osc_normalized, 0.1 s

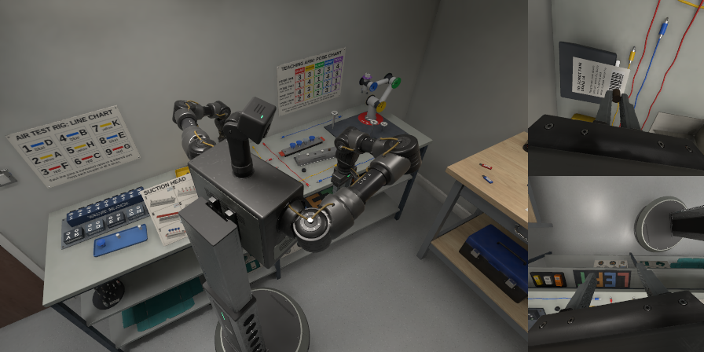R 495 -104 256, 0 0 -100, -100 10 0, 71. L 428 625 133, 0 0 -100, -34 -94 0, 15. Base. Camera -355 -555 1248, 48 54 -69, 70 -71 -7

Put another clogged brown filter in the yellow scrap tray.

[0.000, 0.000, 0.000, 0.000, 0.000, 0.000, -0.29, 0.000, 0.000, 0.000, 0.000, 0.000, 0.000, 0.79, -0.001, 0.000, 0.091]
